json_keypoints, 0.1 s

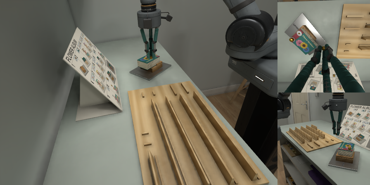R 445 -238 132, 0 0 -100, -66 75 0, 14. Camera 606 514 461, -9 -81 -58, -98 17 -9
{"arm": {"points": [444.3, -238.0, 252.0, 455.9, -251.0, 132.0, 433.4, -225.3, 131.9]}}

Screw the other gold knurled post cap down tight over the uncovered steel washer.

{"arm": {"points": [426.7, -272.8, 254.0, 435.8, -279.0, 134.1, 418.0, -268.8, 134.0]}}
